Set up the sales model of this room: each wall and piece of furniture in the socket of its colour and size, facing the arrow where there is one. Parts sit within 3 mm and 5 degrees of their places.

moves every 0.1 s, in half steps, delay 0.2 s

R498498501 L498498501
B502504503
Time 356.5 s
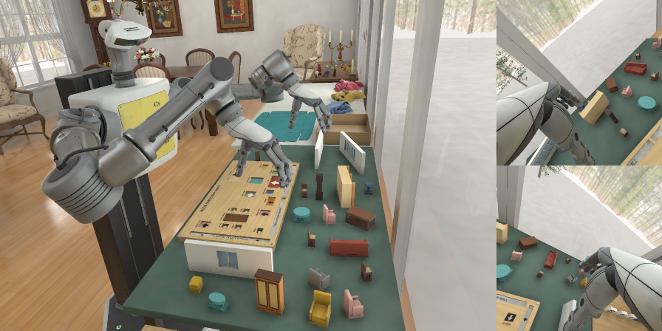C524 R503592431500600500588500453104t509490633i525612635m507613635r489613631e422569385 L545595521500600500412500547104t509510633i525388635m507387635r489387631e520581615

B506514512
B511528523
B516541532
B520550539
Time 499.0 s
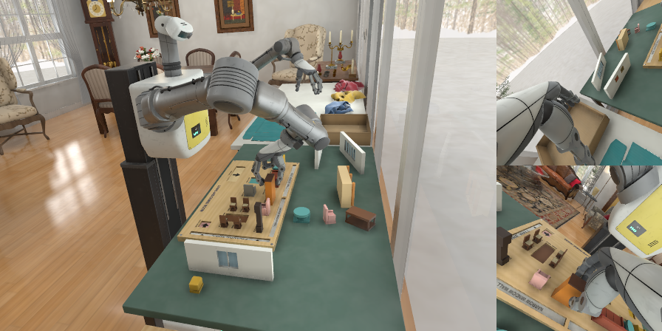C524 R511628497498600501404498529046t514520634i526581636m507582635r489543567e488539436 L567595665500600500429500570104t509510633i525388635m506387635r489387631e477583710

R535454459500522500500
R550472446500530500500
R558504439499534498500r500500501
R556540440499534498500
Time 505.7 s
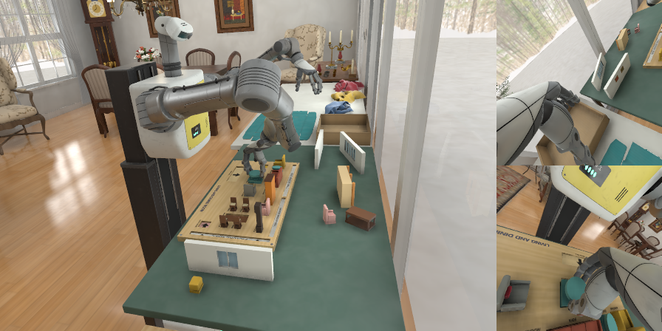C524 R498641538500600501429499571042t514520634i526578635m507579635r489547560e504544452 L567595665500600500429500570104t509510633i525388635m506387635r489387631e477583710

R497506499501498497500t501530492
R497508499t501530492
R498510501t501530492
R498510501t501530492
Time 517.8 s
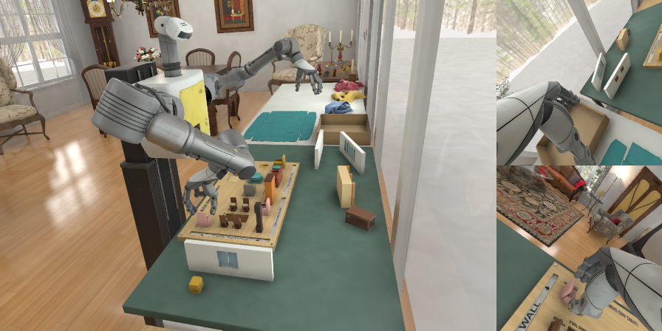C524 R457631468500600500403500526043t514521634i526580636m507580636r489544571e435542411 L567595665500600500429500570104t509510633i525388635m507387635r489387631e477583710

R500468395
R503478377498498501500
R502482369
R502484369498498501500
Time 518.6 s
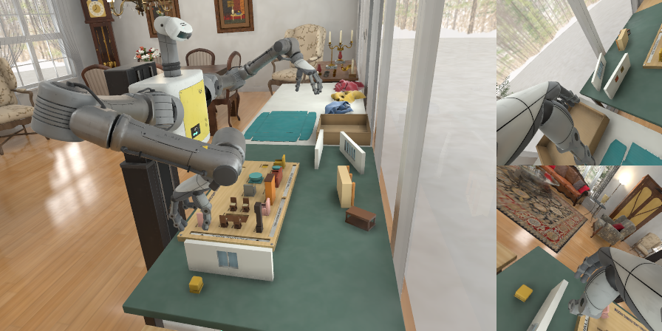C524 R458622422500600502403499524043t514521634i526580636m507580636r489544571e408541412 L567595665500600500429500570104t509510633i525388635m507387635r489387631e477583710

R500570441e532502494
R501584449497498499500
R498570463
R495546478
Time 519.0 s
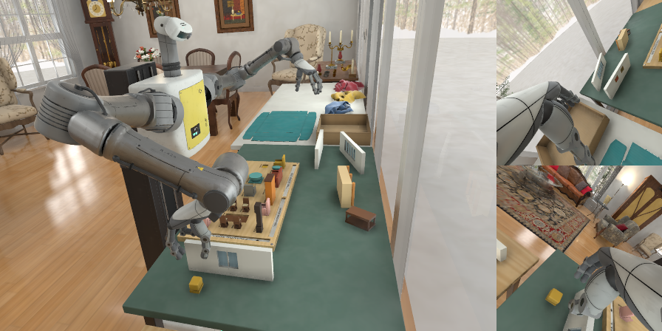C524 R459635409500600501403500523043t514521634i526580636m507580636r489544571e414542410 L567595665500600500429500570104t509510633i525388635m507387635r489387631e477583710

R497522490
hold
hold
hold
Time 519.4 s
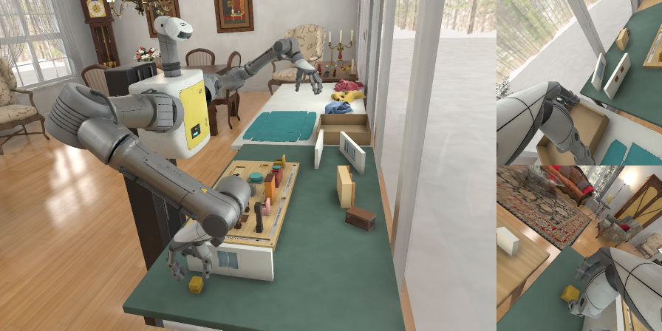C524 R459642406500600500403500523043t514521634i526580636m507580636r489544571e417543410 L567595665500600500429500570104t509510633i525388635m507387635r489387631e477583710

hold
hold
R499498503
hold
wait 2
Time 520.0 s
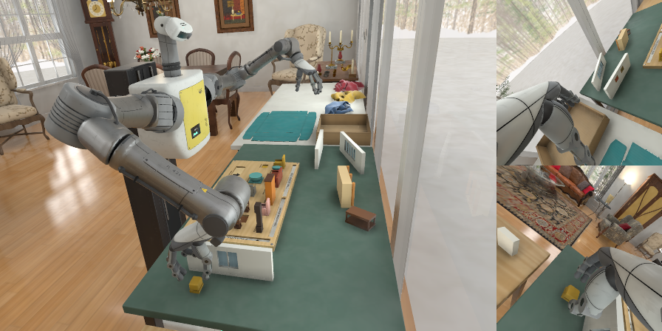C524 R459642406500600500403500523043t514521634i526580636m507580636r489544571e417543410 L567595665500600500429500570104t509510633i525388635m506387635r489387631e477583710

R498510501
R498522501
R497526499
R497524499
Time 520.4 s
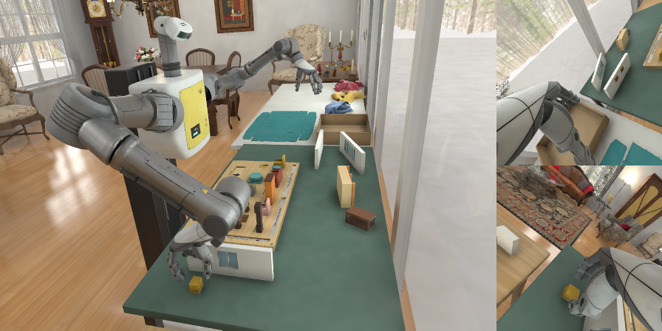C524 R459644406500600500403500523043t514521634i526580636m507580636r489544571e418544410 L567595665500600500429500570104t509510633i525388635m507387635r489387631e477583710

R496514501498502501500
hold
R498498501500500500500
hold
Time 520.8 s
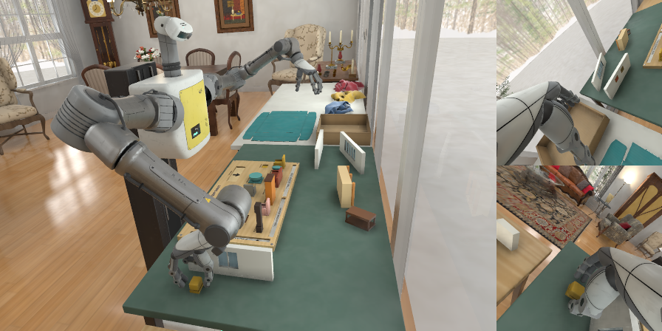C524 R459647406500600500403500524043t514521634i526580636m507580636r489544571e420545409 L567595665500600500429500570104t509510633i525388635m507387635r489387631e477583710

hold
Rt500502500i500498500m500498500
Rt501505500i500494500m500495500
Rm500495500
Rt501504500i500494500m500495500
Rt501504500i500494500m500495500
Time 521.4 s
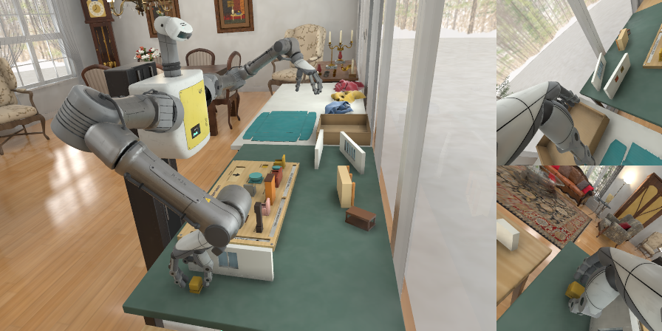C524 R459647406500600500403500523034t514525634i526575636m507576636r489544571e420545409 L567595665500600500429500570104t509510633i525388635m507387635r489387631e477583710

Ri500494500m500495500
Rt501504500i500494500m500495500
Rt501504500i500494500m500495500
Rt501504500i500494500m500495500
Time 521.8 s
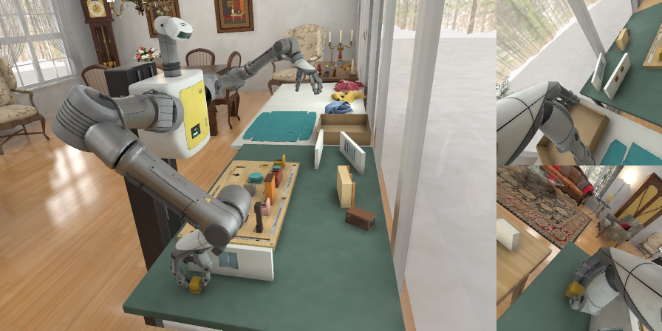C524 R459647406500600500403500523024t515529634i526568636m507570636r489544571e420545409 L567595665500600500429500570104t509510633i525388635m507387635r489387631e477583710

Rt500499500i500499500m500494500
Rt501506498i499496498m500497498
Rt502518495i498491496m500494496r500500497
Rt503529490i498487495m500490494
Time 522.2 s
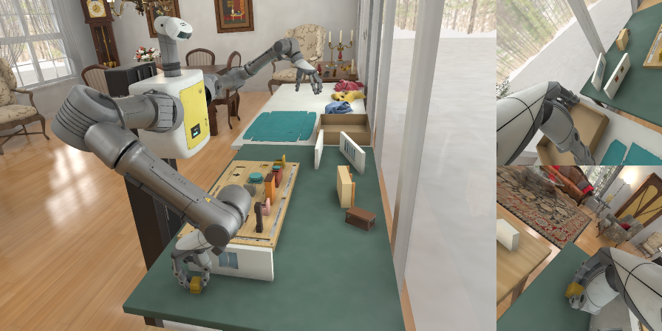C524 R459647406500600500403500523021t515529634i526565636m507566635r489544571e420545409 L567595665500600500429500570104t509510633i525388635m507387635r489387631e477583710

Rt503530490i498486495m499488495r500500497
R498496501t503528490r500500497
R499482503t503528490r500500497
R501460504t503528490i497485495r500500497
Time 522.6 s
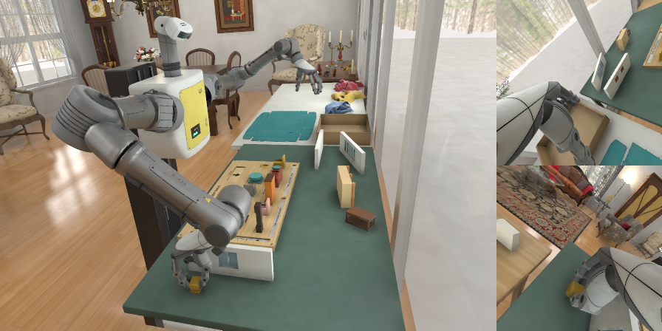C524 R459647406500600500403500523018t515531634i526565635m506566635r489544567e420545409 L567595665500600500429500570104t509510633i525388635m507387635r489387631e477583710

R509426514500498500500t503527490r500501497
R515400527500494500500t503527490r500501497
R519390534500492500500t502527490r500501497
R521398539501492502500t502527490
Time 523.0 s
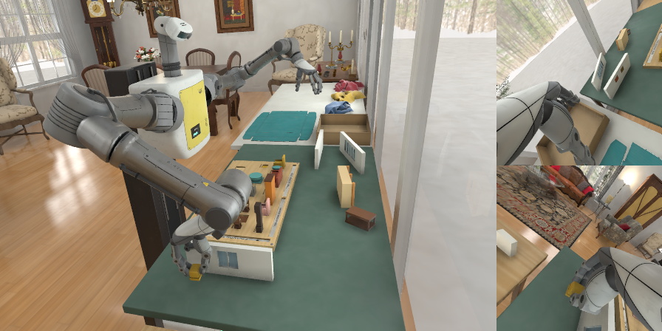C524 R461630410500600500402500521018t515531634i525566636m506566635r489545563e414542410 L567595665500600500429500570104t509510633i525388635m507387635r489387631e477583710

R529430550501488502500t502527490m500488494r500501498
R537462564501482502500t502527490
R552482588501472502500t502527490r500501499
R558492607501462502500t502527490
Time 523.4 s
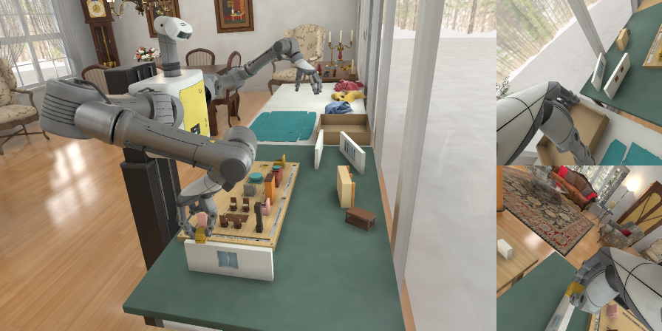C524 R467617420500600499401500512018t515531634i525565636m507566635r489546561e416540411 L567595665500600500429500570104t509510633i525388635m507387635r489387631e477583710

R562496621502452499500t502527490e616482509
R561496623502444499500t502527490
R557494625502436499500t502527490
R552496624503430501500t502527490
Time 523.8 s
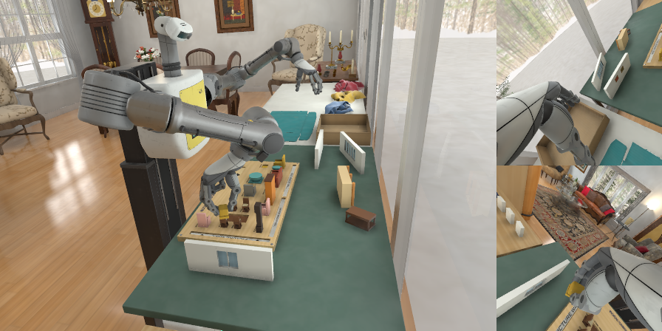C524 R480616444499600499402499479018t515531634i525565636m507566635r489546560e439536413 L567595665500600500429500570104t509510633i525388635m507387635r489387631e477583710

R547496619503426501500t502527490e645484558
R541496615502424499500t502527490e637480572
R537496608502424499500t502527490e622482578
R531496602503424501500t502527490e609482585
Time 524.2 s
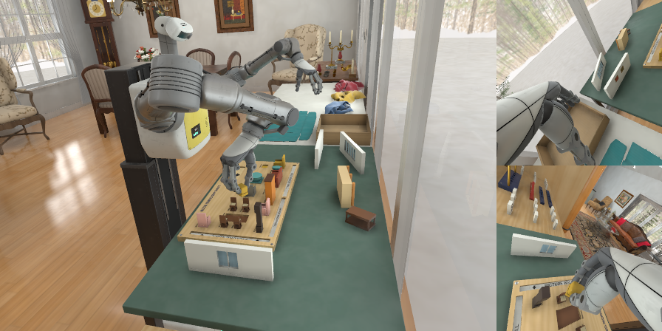C524 R491615469499600498427498432018t515531634i525565636m507566635r489546560e469533425 L567595665500600500429500570104t509510633i525388635m507387635r489387631e477583710

R528496594502424499500t502527490e592462596
R524496589502426499500t502527490e576458598
R521496586502426499500t502527490m499488495e562472589
R520496582502424499500t502527490e552486578
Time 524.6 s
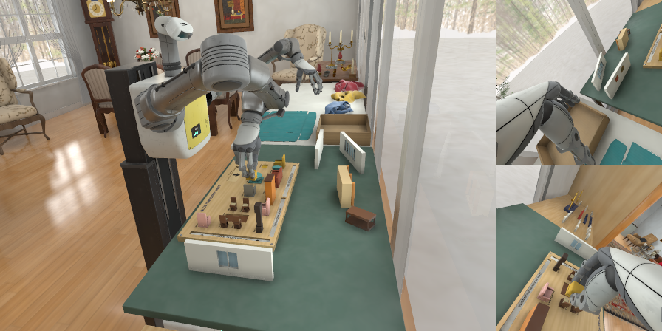C524 R497615490500600498475498403018t515531634i525565636m507566635r489546560e490526445 L567595665500600500429500570104t509510633i525388635m506387635r489387631e477583710

R519498578502424499500t502527490e543488574
R516502575502426499500t502527490e535490571
R513512574502426499500t502527490e533496563
R513520574502424499500t502527490e529502558
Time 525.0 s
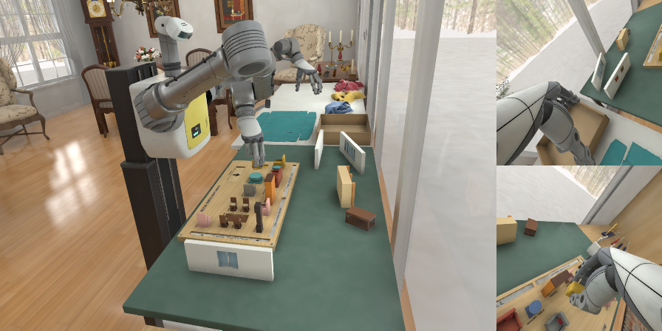C524 R502615507500600498530498405018t515532634i525565636m507566635r489546560e500523462 L567595665500600500429500570104t509510633i525388635m507387635r489387631e477583710

R510522570502426499500t501527490
R509522567502426499500t501527490
R508522565502424499500t501527490
R508522565502424499500t501527490
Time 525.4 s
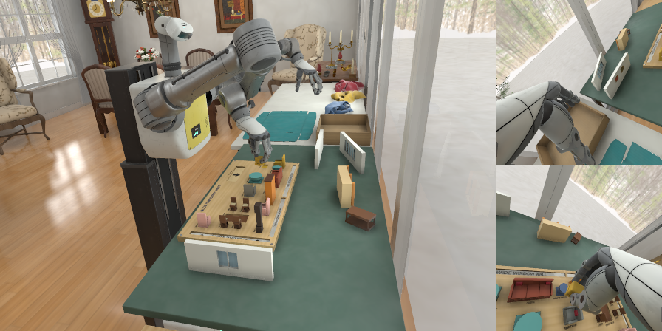C524 R505620525501600499581499441018t515532634i525565636m507566635r489546560e506524473 L567595665500600500429500570104t509510633i525388635m507387635r489387631e477583710

R508520563502426499500t501527490e506504513
R505520561502426499500t501527490e504502505
R505520561502424499500t501527490e503514489
R504520559502424499500t501527490e503524472
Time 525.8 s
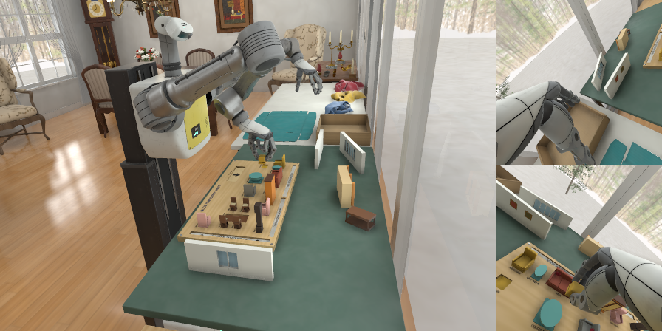C524 R506625539501600499600499493018t515532634i525565636m507566635r489546560e508524477 L567595665500600500429500570104t509510633i525388635m507387635r489387631e477583710

R506518557504426501500t501527490e498518469
R505516555504426501500t501527490e495506478
R503518556502426499500t501527490
R503518556502426499500t501527490
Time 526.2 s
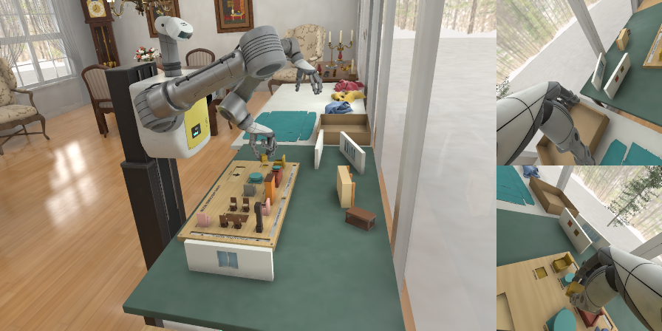C524 R507629551501600500591499541018t515532634i525565636m507566635r489546560e508527474 L567595665500600500429500570104t509510633i525388635m507387635r489387631e477583710

R503520554503424501500t501527490
R504522551503426501500t501527490e501478535
R503528547504432501500t501527490e503474562
R503532541504440501500t501527491e506478572
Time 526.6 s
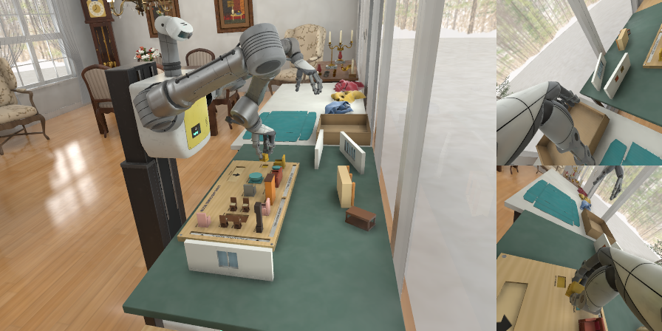C524 R508634563501600500555500583018t515532634i525565636m507566635r489546560e508525479 L567595665500600500429500570104t509510633i525388635m507387635r489387631e477583710

R502534527503460501500t501527491e511500555
R502532512501480502500t501527490
R500520500t501527490
R499506498502498499500t501527490
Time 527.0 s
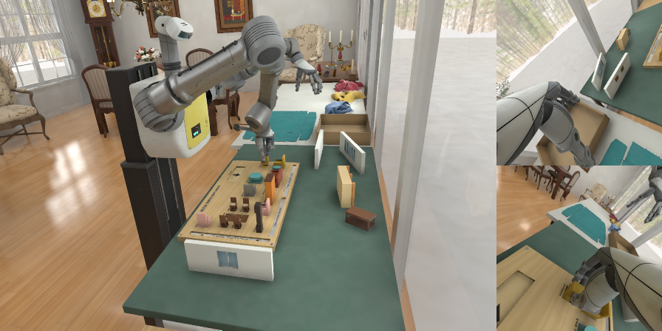C524 R508641570500600501526499597018t515531634i525565636m507566635r489546560e510523491 L567595665500600500429500570104t509510633i525388635m506387635r489387631e477583710

R497498499502500499500t501527490
Rt501527490
R497498499t501527490
Rt500527490
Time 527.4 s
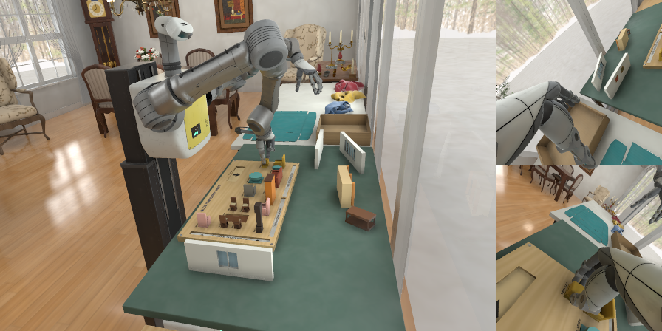C524 R508642570500600502525498597018t515531634i525565636m507566635r489546560e511525491 L567595665500600500429500570104t509510633i525388635m507387635r489387631e477583710

Rt500527490
R497498497t500527490
R497498497t500527490
Rt500527490
Rt500527490
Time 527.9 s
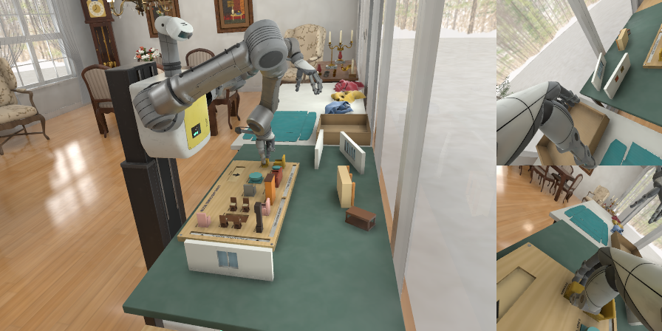C524 R508642569500600502526498597018t515531634i525565636m507566635r489546560e511525491 L567595665500600500429500570104t509510633i525388635m507387635r489387631e477583710

Rt500527490
R497496499t500527490
R497488499t500527490
R497486499t500527490
Rt500527490
Rt500527490
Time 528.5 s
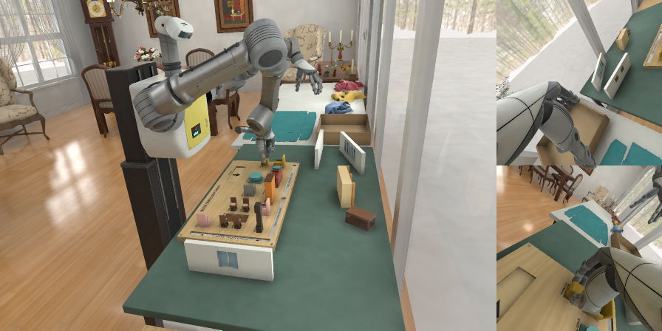C524 R508640569500600502526498597018t515531634i525565636m507566635r489546560e510523491 L567595665500600500429500570104t509510633i525388635m507387635r489387631e477583710

Rt500527490
Rt500527490
R497500499501502502500t500527490
R497502499503506503500t500527490
R497504499503506503500t500527490
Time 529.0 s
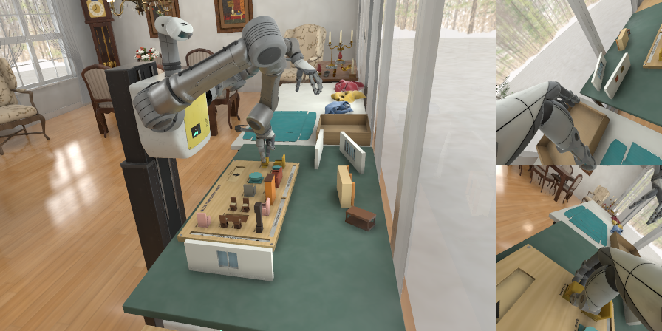C524 R508640569500600502526498597018t515531634i525565636m507566635r489546560e510523491 L567595665500600500429500570104t509510633i525388635m506387635r489387631e477583710

R497508497t500527490
R497510499t500527490
R497508499t500527490
R497506499t500527490
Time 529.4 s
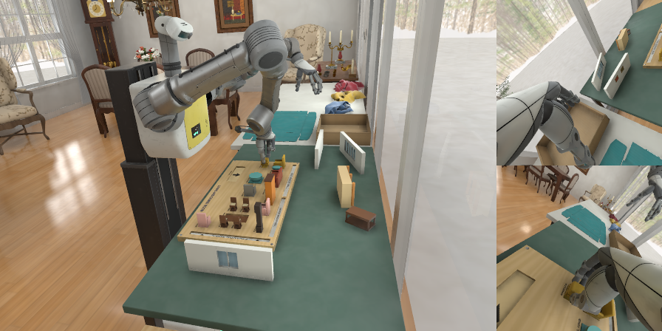C524 R508642569498600503529498596018t515531634i525565636m507566635r489546560e511526489 L567595665500600500429500570104t509510633i525388635m507387635r489387631e477583710

Rt500527490
Rt499527490
Rt499527490
Rt499527490
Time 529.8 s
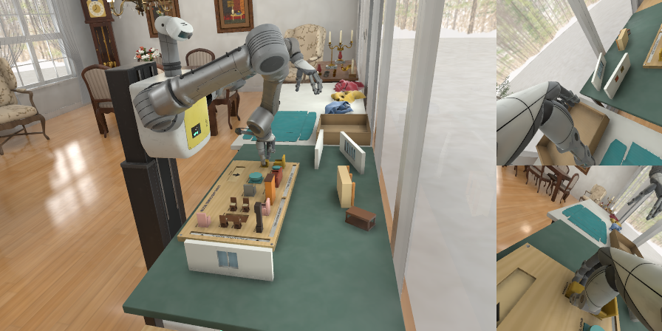C524 R508643569498600503529498596018t515531634i525565636m507566635r489546560e512527488 L567595665500600500429500570104t509510633i525388635m507387635r489387631e477583710

R497490499t499527490
R497474499500504500500t499527490
R497462499500516500500t499527490
R497462499500534500500t499527490
R497472499500552500500t499527490
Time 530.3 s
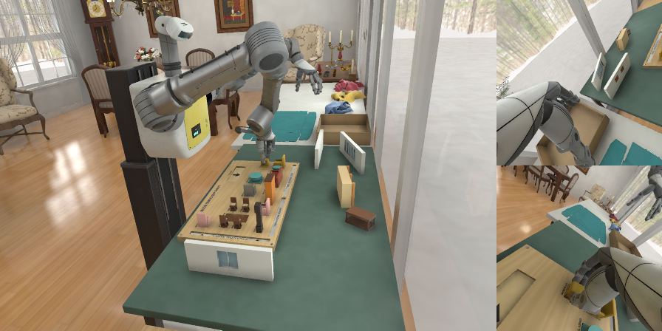C524 R508638569498600503533498594018t515531634i525565636m507566635r489546560e510524487 L567595665500600500429500570104t509510633i525388635m507387635r489387631e477583710

R497484497500566500500t499527490e517554476
R497492499500574500500t499527490e523554507
R496494501500576500500t499527490i498485494e524546536
R496496501499576498500t499527490
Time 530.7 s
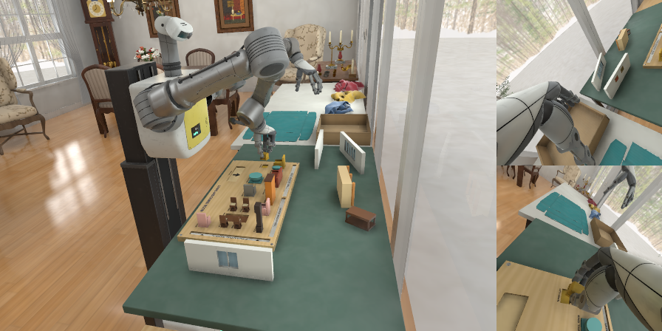C524 R508634569499600503567498575018t515531634i525565636m507566635r489546560e513533482 L567595665500600500429500570104t509510633i525388635m507387635r489387631e477583710

R496498501499576498500t499527490
R496500499500576500500t499527491
R496500499500576500500t499527491
R496500499497576499500t499527491
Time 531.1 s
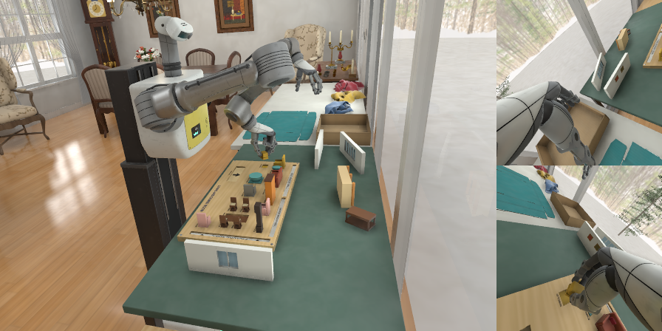C524 R508634569500600504596499528018t515531634i526565636m507566635r489546560e517541495 L567595665500600500429500570104t509510633i525388635m507387635r489387631e477583710

R496500501497576499500t499527490
R496500501500576500500t499527490m499489495e504526564
R496502501500576500500t499527490e496502566
R496502499498576501500t499527490e487476571
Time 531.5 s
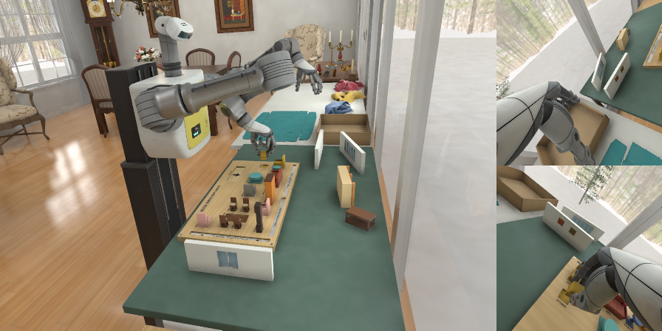C524 R508634569502600503594499466018t515531634i526565635m507566635r489546560e519547509 L567595665500600500429500570104t509510633i525388635m507387635r489387631e477583710

R498500501497576499500t499527490e488478561
R498498501499576498500t499527490e487484552
R498500501500574500500t499527490e494498533
R497500499500574500500t499527490e494500527
